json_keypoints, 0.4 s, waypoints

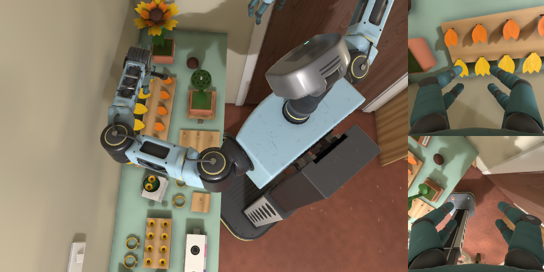R 398 -246 353, 1 0 -100, -1 -100 0, 74, tips 19 -45 131, 19 45 131, -19 45 131, -19 -45 131. L 550 178 117, 13 0 -99, -60 80 -8, 46, tips 19 31 131, 19 -31 131, -19 -31 131, -19 30 131. Base. Camera -40 367 1284, 23 -19 -95, -62 -78 0
{"right": {"points": [396.0, -245.5, 473.2, 398.2, -198.4, 353.2, 396.9, -292.7, 353.2], "thumb": [18.6, -45.4, 130.7], "index": [18.6, 45.1, 131.1], "middle": [-18.6, 44.9, 130.9], "ring": [-18.6, -45.1, 130.7]}, "left": {"points": [534.1, 178.4, 235.5, 530.2, 204.6, 113.9, 569.4, 152.3, 119.1], "thumb": [18.6, 30.8, 131.5], "index": [18.6, -31.0, 131.3], "middle": [-18.6, -30.7, 130.9], "ring": [-18.6, 30.4, 131.1]}, "base": [0.0, 0.0, 0.000]}

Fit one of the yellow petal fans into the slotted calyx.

{"right": {"points": [395.8, -245.8, 473.2, 398.0, -198.4, 353.2, 396.7, -293.2, 353.2], "thumb": [18.6, -46.2, 130.6], "index": [18.6, 46.0, 131.0], "middle": [-18.6, 45.8, 130.9], "ring": [-18.6, -45.9, 130.7]}, "left": {"points": [551.9, 193.7, 158.5, 534.9, 223.7, 39.0, 580.8, 177.2, 38.6], "thumb": [18.6, 30.9, 131.5], "index": [18.6, -31.1, 131.3], "middle": [-18.6, -30.8, 131.2], "ring": [-18.6, 30.6, 131.2]}, "base": [-0.2, 0.1, 0.000]}
